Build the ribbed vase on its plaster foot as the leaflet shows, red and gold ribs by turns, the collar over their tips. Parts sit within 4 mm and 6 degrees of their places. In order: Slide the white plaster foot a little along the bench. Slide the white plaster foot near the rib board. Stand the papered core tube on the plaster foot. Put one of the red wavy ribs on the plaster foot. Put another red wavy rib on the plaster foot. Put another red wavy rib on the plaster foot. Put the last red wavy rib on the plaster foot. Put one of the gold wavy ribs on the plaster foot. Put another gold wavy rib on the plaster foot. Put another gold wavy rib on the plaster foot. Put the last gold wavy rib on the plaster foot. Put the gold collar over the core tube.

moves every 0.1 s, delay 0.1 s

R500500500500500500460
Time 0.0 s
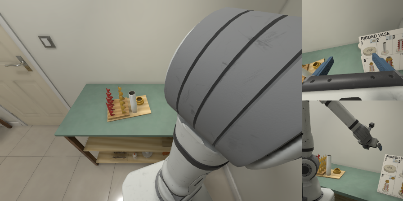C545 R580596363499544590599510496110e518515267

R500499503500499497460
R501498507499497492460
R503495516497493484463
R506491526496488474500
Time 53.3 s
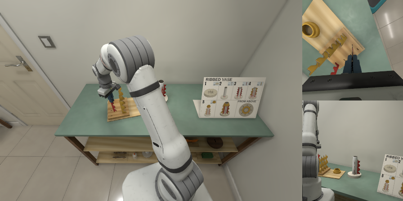C545 R439640378500600500448500415003e491530314

R541501483499537500500
R545500497499538500500
R546500515499540500500
R545500530500543500500
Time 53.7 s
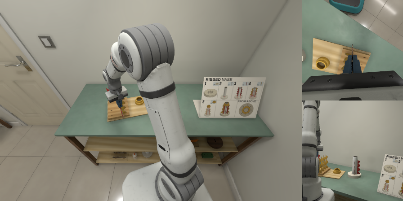C545 R457640372499600500411499455003e501525310

R544501541500546499500
R543501547500548499500
R542500550500548500500
R542500550500548500500
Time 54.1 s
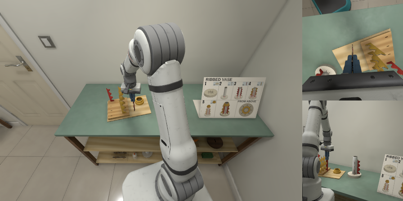C545 R475640390500600500402500520003e506528320

R541500549500548500500
R538500548501547500500
R533500544501541500500
R530500539500534500500
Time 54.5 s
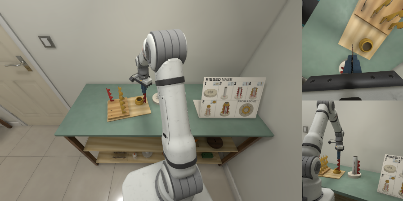C545 R492640410499600500437500577003e512535332

R531501532500524500500
R533503525500514499500
R530506517501506499500
R524509511
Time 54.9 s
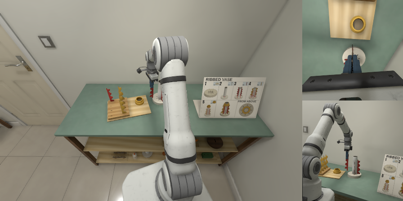C545 R505641422500600499463501593003e517541339

R515511505
R506511502500500500500
R501507500
hold
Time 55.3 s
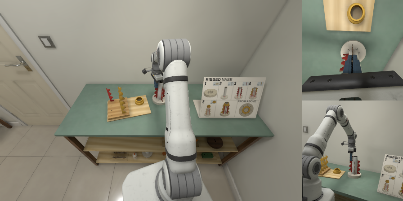C545 R510646424500600500463500593003e518542342

hold
hold
R500501500
R501502501
R501506501
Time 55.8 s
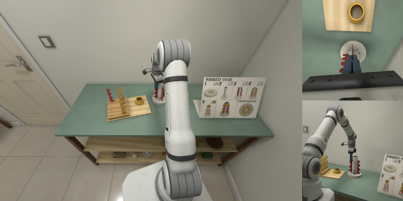C545 R510646424500600500463500593003e518543342

R501508500
R500506499
hold
R500506500
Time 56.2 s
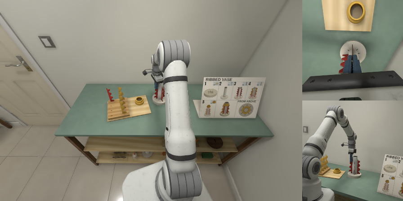C545 R510647425500600501463499593003e518543343

hold
R500505500
R500501500
R500498500
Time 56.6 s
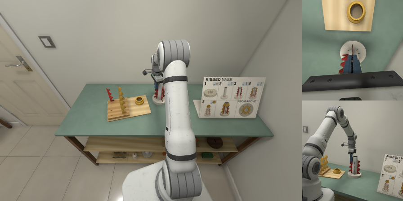C545 R510647425500600500463500593003e518543342

R500497499
hold
R500503499
R500508500
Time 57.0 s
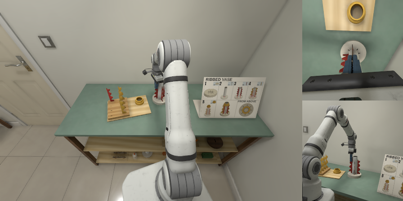C545 R510647424500600500463500593003e518543342

hold
R500502500
hold
hold
R500504500
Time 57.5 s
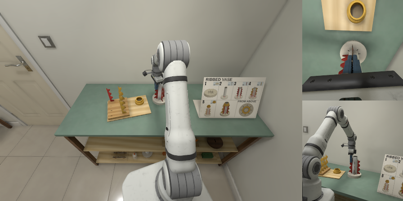C545 R510649424500600500463500593003e518543343

R500508500
R500511500
R500509500
R500505500
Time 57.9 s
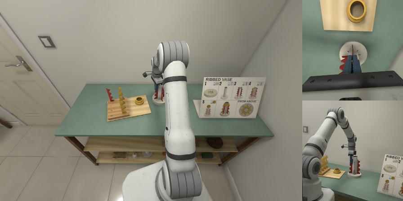C545 R510652424500600500463500593003e518545344

hold
R500503500
hold
R500503500500500500510
hold
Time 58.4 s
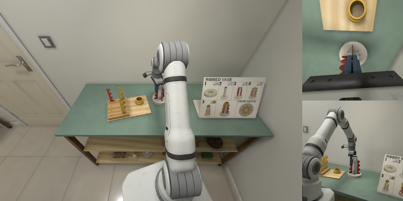C545 R510652425500600500463500593003e518545344

hold
hold
hold
hold
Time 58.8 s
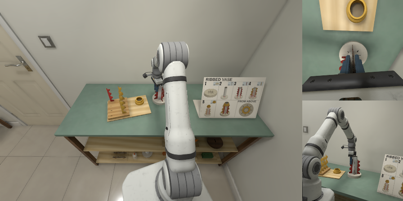C545 R510653424500600500463500593013e518545344

hold
R500491499
R500481499
R500469499
R499462499500499500500
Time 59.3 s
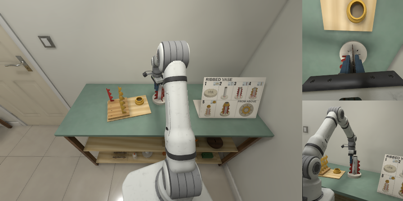C545 R510648424500600500463500593013e518542342

R495464498500494500500
R488473497500488500500
R478486496500479500500
R468495494500469500500
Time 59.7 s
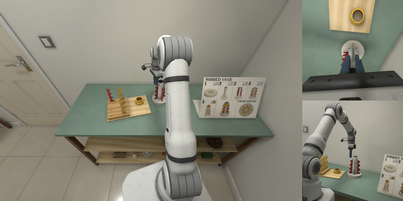C545 R507635424500600500452500588013e517539337

R459499492500460499500
R453500491500454499500
R450500490500452500500
R450501490500451500500
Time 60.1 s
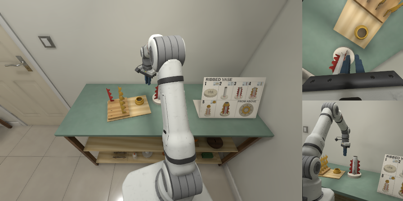C545 R489634420500600500411500546013e509539336

R450500490500451500500
R450500490500451500500
R450500490500451500500
R450501490500451500500
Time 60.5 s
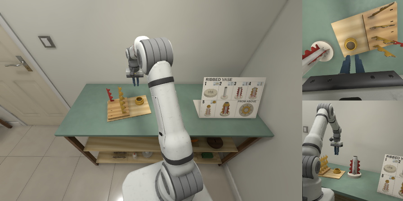C545 R469634416500600500403500477013e499540335

R450501491500451500500
R450500491500451500500
R450500490500451500500
R450500490500451500500
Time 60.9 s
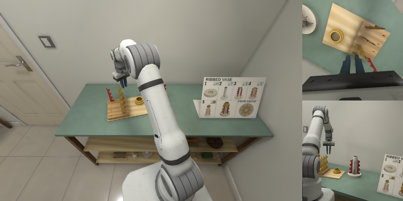C545 R448635412500600500441500419013e489545335

R453500491501454500500
R458500492501459500500
R465500493500466500500
R473500494500473500500
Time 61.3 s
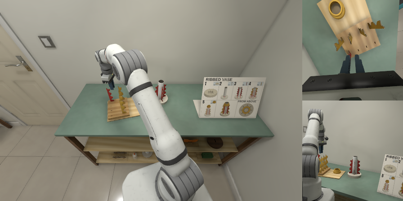C545 R429635409500600500501500400013e480551335

R482500496500481501500
R489499497500489501500
R495500499500495500500
hold
